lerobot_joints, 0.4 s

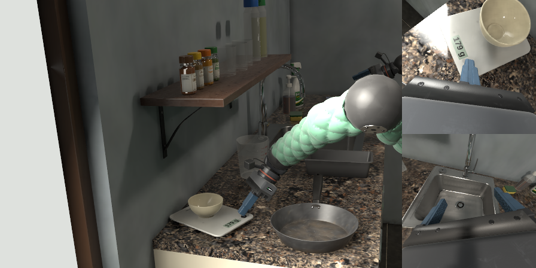R joints 66 30 -34 110 -120 73 -11, 844 -63 261, 66 63 -42, 75 -53 39, 110. L joints 31 128 -50 132 -116 68 111, 403 758 39, 13 62 -78, 98 -21 0, 0. Torso joints 523. Camera -785 1379 665, 89 -37 -27, -40 -91 -7
{"right_j1.pos": 65.7, "right_j2.pos": 30.2, "right_j3.pos": -33.8, "right_j4.pos": 109.8, "right_j5.pos": -119.6, "right_j6.pos": 73.2, "right_j7.pos": -10.5, "right_grip.pos": 100, "left_j1.pos": 30.8, "left_j2.pos": 127.8, "left_j3.pos": -49.7, "left_j4.pos": 132.5, "left_j5.pos": -115.8, "left_j6.pos": 67.7, "left_j7.pos": 110.5, "left_grip.pos": 0, "t1.pos": 522.8}

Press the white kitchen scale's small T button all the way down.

{"right_j1.pos": 65.8, "right_j2.pos": 30.2, "right_j3.pos": -33.9, "right_j4.pos": 109.8, "right_j5.pos": -119.6, "right_j6.pos": 73.3, "right_j7.pos": -10.5, "right_grip.pos": 100, "left_j1.pos": 30.6, "left_j2.pos": 127.2, "left_j3.pos": -50.5, "left_j4.pos": 132.6, "left_j5.pos": -116.9, "left_j6.pos": 67.5, "left_j7.pos": 111.4, "left_grip.pos": 0, "t1.pos": 522.7}
